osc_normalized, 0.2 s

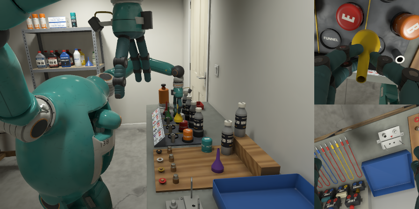R 388 -327 492, 0 0 -100, 0 100 0, 126, tips 0 -75 146, 12 74 147, -12 74 147. L 382 455 164, -1 1 -100, 37 -93 -1, 5, tips 0 11 145, 12 -13 146, -12 -10 146. Base. Camera 534 -736 572, -22 93 -29, 98 22 -4

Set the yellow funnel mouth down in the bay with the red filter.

[0.000, 0.000, 0.000, 0.000, 0.000, 0.000, -1.00, 0.000, 0.000, 0.000, 0.000, 0.000, 0.000, 0.000, 0.000, 0.000, -0.170, 0.242, -0.036, 0.001, 0.005, 0.035, 1.00, 0.000, 0.000, 0.000, 0.000, 0.000, 0.000, 0.000, 0.000, 0.000, 0.000, 0.000, 0.000]
